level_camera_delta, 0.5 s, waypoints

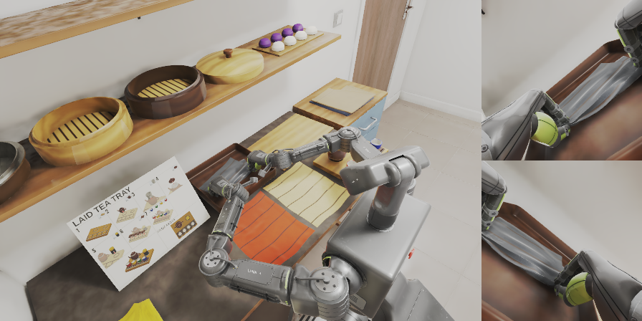R -47 908 971, -31 91 28, -66 -41 62, 0, tips 13 36 123, 20 47 124, 3 47 125, -13 46 122, -28 49 109. L -190 910 841, -26 91 32, 56 41 -72, 0, tips 15 -33 124, 21 -47 124, 5 -46 125, -13 -47 122, -28 -49 109. Base. Camera 939, -7 66 75, 99 11 0

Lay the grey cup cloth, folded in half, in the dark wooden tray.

R502497498495500495544t502480501i500531501m501528500r499532501l500530501 L500500500t502487496i499508496m500504498r500500500l500499500
